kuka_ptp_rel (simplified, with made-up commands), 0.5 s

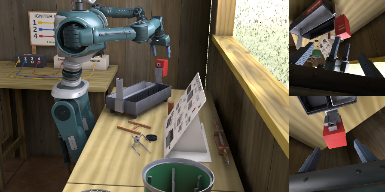R joints 93 -15 -87 63 -95 75 -162, 457 221 257, 16 29 -94, -87 49 0, 82. L joints 54 102 -49 120 -46 59 -67, 377 315 328, 34 -65 -68, 94 28 20, 110. Torso joints 494. Base. Camera 454 -1942 705, -4 95 -31, 100 5 2

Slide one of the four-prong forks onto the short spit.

R: PTP_REL {A1 1.35, A2 -0.14, A3 1.01, A4 -0.38, A5 0.90, A6 1.15, A7 -0.26}
L: PTP_REL {A1 0.01, A2 0.05, A3 -0.02, A4 0.04, A5 0.03, A6 -0.03, A7 -0.03}
